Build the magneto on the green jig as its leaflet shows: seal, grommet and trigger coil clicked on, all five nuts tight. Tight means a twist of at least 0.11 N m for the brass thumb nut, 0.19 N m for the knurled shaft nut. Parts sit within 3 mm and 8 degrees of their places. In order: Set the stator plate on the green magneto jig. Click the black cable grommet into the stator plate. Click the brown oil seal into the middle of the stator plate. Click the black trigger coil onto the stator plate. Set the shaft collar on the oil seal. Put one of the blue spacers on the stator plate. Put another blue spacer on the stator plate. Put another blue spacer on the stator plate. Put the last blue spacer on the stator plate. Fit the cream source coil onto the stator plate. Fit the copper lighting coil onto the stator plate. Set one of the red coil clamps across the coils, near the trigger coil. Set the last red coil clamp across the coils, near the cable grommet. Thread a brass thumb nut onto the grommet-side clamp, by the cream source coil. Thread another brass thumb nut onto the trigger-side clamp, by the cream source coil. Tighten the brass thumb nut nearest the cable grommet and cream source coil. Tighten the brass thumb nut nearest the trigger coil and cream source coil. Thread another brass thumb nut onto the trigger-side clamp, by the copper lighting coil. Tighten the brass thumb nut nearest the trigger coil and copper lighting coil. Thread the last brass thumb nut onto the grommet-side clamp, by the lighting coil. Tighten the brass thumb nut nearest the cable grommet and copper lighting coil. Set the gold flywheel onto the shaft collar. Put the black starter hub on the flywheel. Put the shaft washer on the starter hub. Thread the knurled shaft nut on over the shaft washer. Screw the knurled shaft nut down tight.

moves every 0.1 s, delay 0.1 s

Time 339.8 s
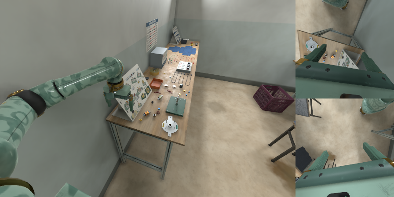C540 R667583234500600500406500535110e627528173 L464607353500600499404500527110e406562312 E521540

hold
L500500500500501500500
L501500500501504500500
L504500499502509501500
L507501498503514502500
L509502498503520502500e504500502
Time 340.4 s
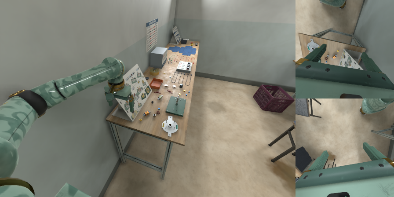C540 R667583234500600500406500535110e627528173 L466607353498600502408498540110e407562312 E521540

L511502498504526503500e505498503
L514502497505531504500e506500503
L517501496506536504500e508502504
L519501496507540505500e508502504
R500499499 L520501495507543507500e509501504
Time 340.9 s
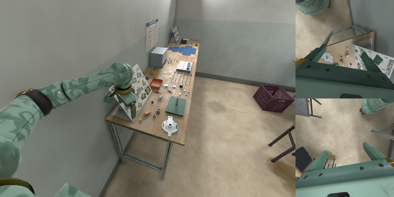C540 R667583234500600500406500535110e627528173 L475608351496599514450486586110e411562314 E521540

L522500493508546509500e511501504
L523499492508548510500e511502504
L524498492508549511500e510502504
L525498491509549511500e511501504
L526497489510549512500e511501504
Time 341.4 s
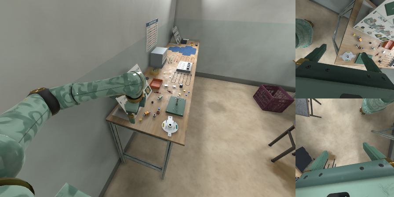C540 R667583234500600500406500535110e627528173 L488608347499595532542471586110e417563317 E521540

L525496487510547513500e511501504
L524496487511546514500e511500503
L523495488511543514500e510500503
L521495487511539513500e510500503
L518495487510535512500
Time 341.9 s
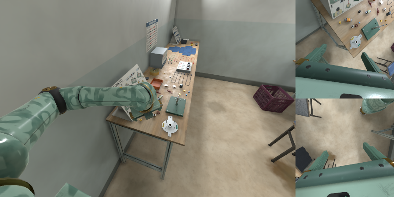C540 R667583234500600500406500535110e627528173 L501606340510587548596480517110e423563319 E521540

L517495487509531511500
L514496489508526509500
L511496491507521508500
L509497492506516506500
L506498495504511504500
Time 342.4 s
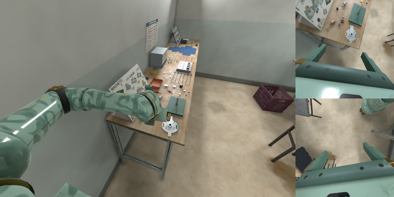C540 R667583234500600500406500535110e627528173 L509604334519583553595498469110e427563320 E521540

L502499498502505502500
hold
hold
hold
R499500501500499500500
R498501505502496500500
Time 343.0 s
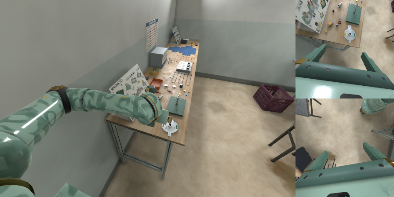C540 R667583234500600500406500534110e627528173 L509604334520582554594500465110e427563320 E521540

R495502510504491501500
R492503516506486502500
R490504523509481501500
R486505530512476501500
R482504535515472501500e502503504
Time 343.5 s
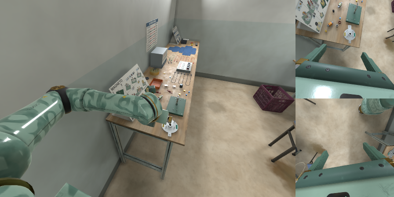C540 R662585245495599514400495503110e628531174 L509604334520582554594500465110e427563320 E521540

R479503540518469500500e502503504
R474500545522467499500e503505506
R470496550526465497500
R467491553530465495500
R465485554533467493500
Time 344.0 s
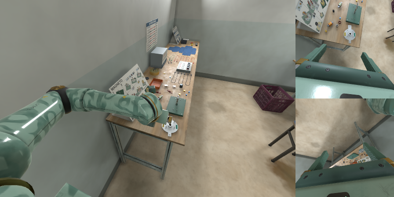C540 R647584271479586547418512443110e630535178 L509604334520582554594500465110e427564320 E521540

R463479555536469490500
R463474553539473488500
R466468550540479486500
R472465546540485484500
R478463542539492483500
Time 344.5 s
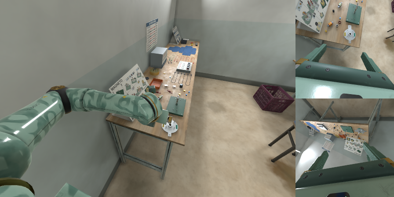C540 R628569299465545582459572444110e632540182 L509604334520582554594500465110e427564320 E521540

R486465537537499481500
R493470531531505480500
R500477526525511479500
R505486521518515478500
R508497516510518478500e501511511
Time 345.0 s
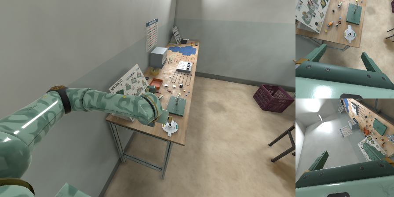C540 R625556315486506599493599492110e633547188 L509604334520582554594500465110e427563320 E521540

R509507512502519478500e501511510
R508521507493518477500e500513512
R504529502487515476500e500513511
R499536497481511476500e500511510
R494540493476506477500e499512511
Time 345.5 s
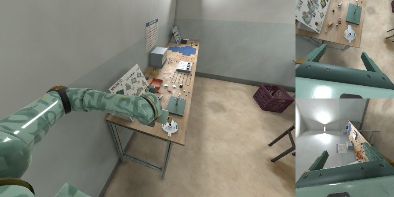C540 R628567318519519596533591475110e633554194 L509604334520582554594500465110e427563320 E521540

R489541489473501478500e499510510
R485542485471496479500e499510509
R481540482470492480500e499510510 L500500499
R479537480471489482500e499509509
R479532479473486483500e499507508
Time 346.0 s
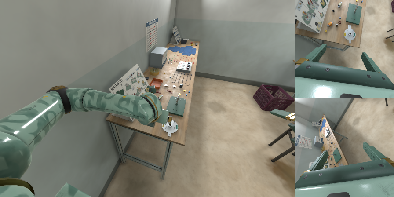C540 R619590310526557578568547443110e632559199 L509604334520582554594500465110e427564320 E521540

R480527479476484486500e498506508
R481522480479484488500e499506505
R484518482482485490500e499505505
R487514484484487492500e499504505
R489510487488489494500e499503505
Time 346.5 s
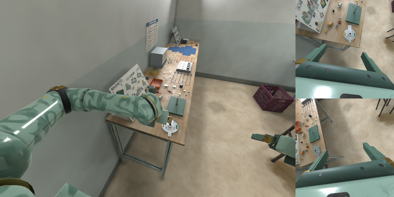C540 R610602299522578559589508456110e631562202 L509604334520582554594500465110e427564320 E521540

R492507491491491496500e499503504
R495504494494494497500
hold
R499500499
hold
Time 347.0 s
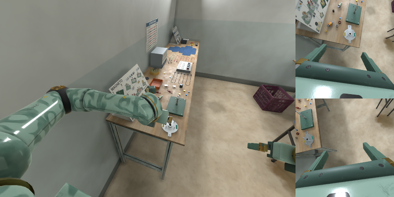C540 R607604296521582553593500464110e631563203 L509604334520582554594500465110e427564320 E521540

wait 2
B501498502
B502494506
B503489510
B505485514
B507481518
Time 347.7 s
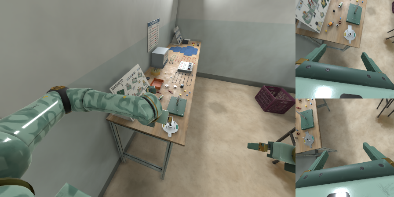C540 R607604296521582553593500464110e633563204 L509604334520582554594500465110e428564319 E521540

B508477522
B510473525
B511469529
B512466533
B514463536
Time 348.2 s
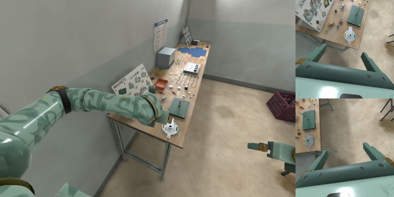C540 R607604296521582553593500464110e634563205 L509604334520582554594500465110e428564319 E521540

B516459539
B517456542
B517453545
B519449548
B520447550
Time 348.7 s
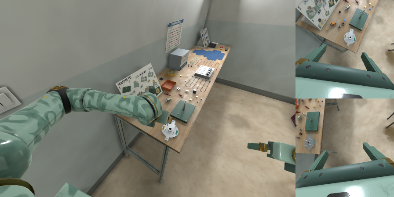C540 R607604296521582553593500464110e635563206 L509604334520582554594500465110e429564318 E521540

B521444553
B523443555
B523441556
B523439558
B525438560
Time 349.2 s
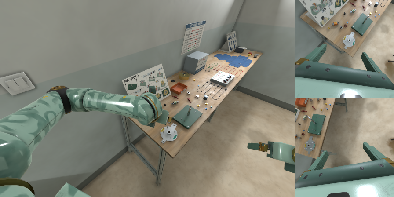C540 R607604296521582553593500464110e635563206 L509604334520582554594500465110e429564318 E521540

B526436561
B526434563
B526435563
B526435563
B526434563
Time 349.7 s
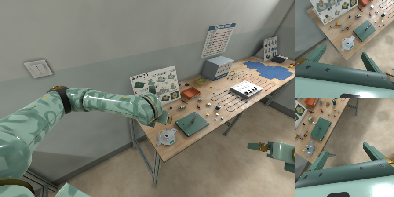C540 R607604296520582554593500464110e635563207 L509604334520582554594500465110e428564318 E521540

B527433565
B526434563
B526434562
B526435563
B525437561
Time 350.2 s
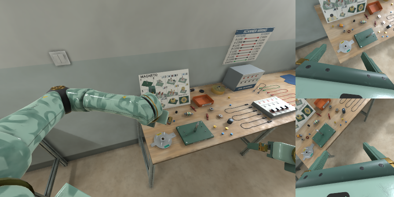C540 R607604296521582554593500464110e635563207 L509604334520582554594500465110e429564318 E521540

B525437561
B524439559
B523440557
B522443555
B522444553
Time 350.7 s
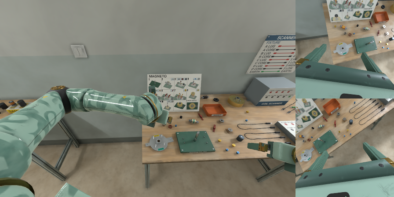C540 R607604296521582554593500464110e635563206 L509604334520582554594500465110e428564318 E521540

B521447550
B519449548
B518453545
B517456543
B515459540
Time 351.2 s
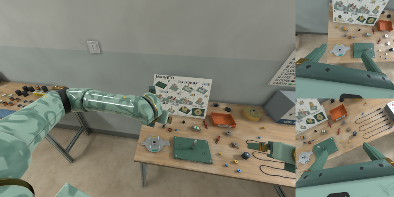C540 R607604297521582554593500464110e634563206 L509604334520582554594500465110e428564319 E521540

B514462536
B513466532
B511469529
B509473525
B508477522
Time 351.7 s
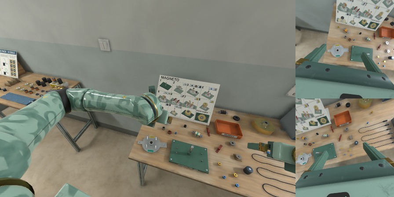C540 R607604296521582553593500464110e632563205 L509604334520582554594500465110e428564319 E521540

B507481518
B505485514
B504489511
B503493507
hold
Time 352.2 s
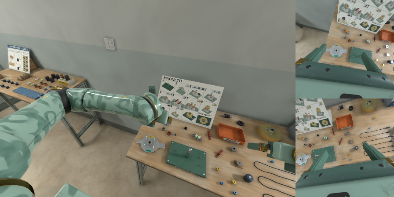C540 R607604296521582554593500464110e631563204 L509604334520582554594500465110e427564320 E521540

B502497500
B506494500
B511490500
B515486500
B519482500
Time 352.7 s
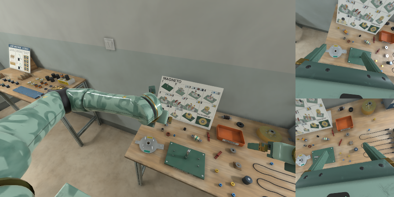C540 R607604296521582554593500464110e633563204 L509604334520582554594500465110e429564321 E521540

B522479500
B525477500
B527475500
B528474500
B527475501
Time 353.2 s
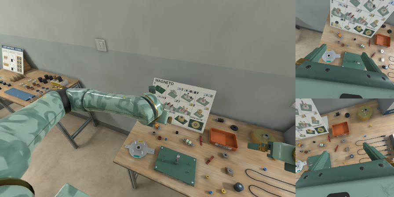C540 R607604296521582554593500464110e633563204 L509604334520582554594500465110e429564321 E521540

B526475501
B524476500
B522479500
B519483500
B515486500
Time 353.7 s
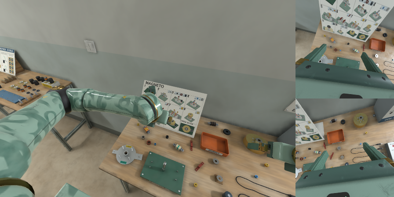C540 R607604296520582554593500464110e632563204 L509604334520582554594500465110e428564320 E521540

B511489500
B506494500
hold
hold
hold
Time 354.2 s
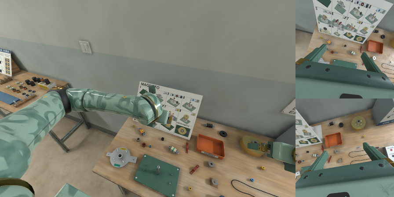C540 R607604296520582554593500464110e631563203 L509604334520582554594500465110e427564320 E521540

hold
hold
E494504
E474519
E446538
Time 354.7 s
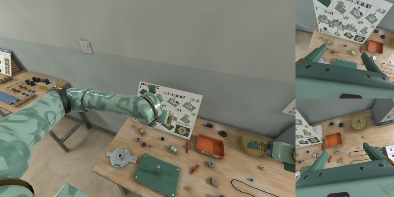C541 R606604298520582554594500466110e631563206 L508604334519582554594500466110e426563319 E520541

E425553
E425552
E448537
hold
hold
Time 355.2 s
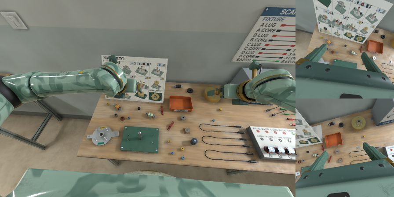C554 R576598332501582557600500498110e630557253 L471598334501582557600500499110e399558293 E501554

hold
hold
hold
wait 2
R500503500 L500503500
R500509500e501507501 L500509500e500506502
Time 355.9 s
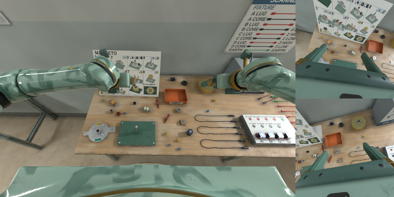C555 R574598334500582557600500500110e630557256 L469598334499582557600500501110e398558291 E500555

R500515500e501514502 L500515500e499511504
R500520500e501519501 L500520500e499516504
R500524500e501520501 L500524500e499519503
R500526499e501521501 L500526499e499522503
R500522499e501521502 L500522500e499521504
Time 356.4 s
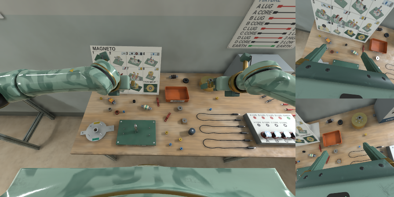C555 R574600332500582557600500500110e630556255 L469600332500582557600500501110e397556291 E500555

R500521500e501521502 L500521500e500520504
R500520500e501520502 L500521500e500519504
R500520500e501519502 L500520500e499519504
R500520500e501518502 L500519499e499519504
R500519499e501518502 L500519499e499518504
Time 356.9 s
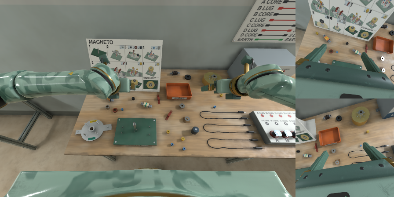C555 R574600329500582557600500500110e631556252 L469600329499582557600500501110e397556290 E500555

R500518499e501518502 L500518500e500518505
R500518500e501518503 L500518500e500518505
R500519500e501518503 L500519500e500518505
R500518500e501518503 L500518500e499517506
R500515499e502517503 L500515499e499515507
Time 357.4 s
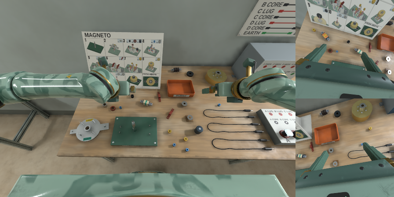C555 R574599326500582557600500500110e632555250 L469599325499582557600500501110e397555290 E500555

R500511499e502514503 L500511499e500512507
Re501508502 L500505499e500504505
hold
hold
hold
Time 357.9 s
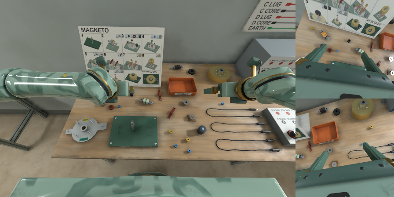C555 R574597324500582557600500500110e632553249 L469597323499582557600500501110e397552290 E500555

hold
L485507490498484500460
L469514479496467499460
L462517475496459498460
L460519473495456498476
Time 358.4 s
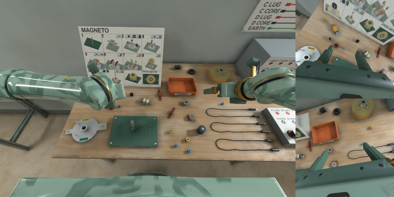C555 R574597324500582557600500500110e632553249 L458602316479584549592499540056e397550291 E500555

L460519473495455497500
L461517475496455497500
L464516476496455496500
L468516478497455496500
L472515481498457496500
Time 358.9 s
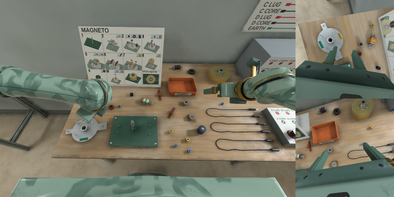C555 R574597324500582557600500500110e632553249 L438612303457589514529499596046e392544288 E500555

L474515483499462496500
L476518483499472497500e479508480
L478520484499482498500e480513478
L486513491500491499500
L496504497
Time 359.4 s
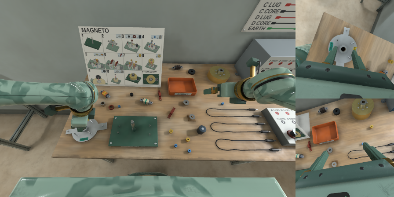C555 R574597324500582557600500500110e633553249 L426621295460591493482500598046e383548279 E500555

hold
hold
L500508499
L501517499
L501519500
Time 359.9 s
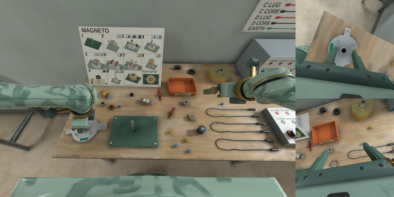C555 R574597324500582557600500500110e632553249 L426625295459591493482500598046e383550279 E500555

L501516500
L501511499
L500505499
L500502500
L500500500
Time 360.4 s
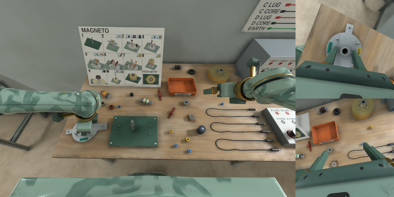C555 R574597324500582557600500500110e632553249 L426630295459591493483500598046e384553279 E500555

hold
L500499500500500500460
L500500500500500500460
L500500500500500500460
L500500499500500500490
L500500499500500500490
L500500499500500500490
hold
